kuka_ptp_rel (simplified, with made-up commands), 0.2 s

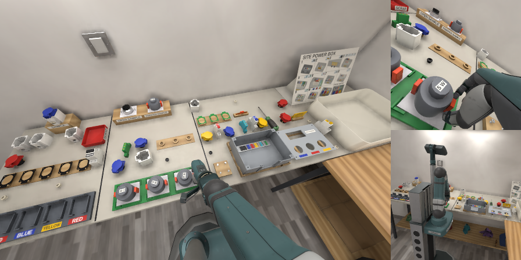R joints -96 2 142 -2 16, -9 406 44, -17 2 -99, 11 99 0, 17, tips 15 25 125, 15 69 125, 6 43 72. Torso joints 492. Base. Head 76 55. Camera -43 243 633, 14 56 -82, 97 -24 0

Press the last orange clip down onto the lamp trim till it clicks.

PTP_REL {A1 -0.16, A2 -1.17, A3 -0.94, A4 2.45, A5 -1.24}
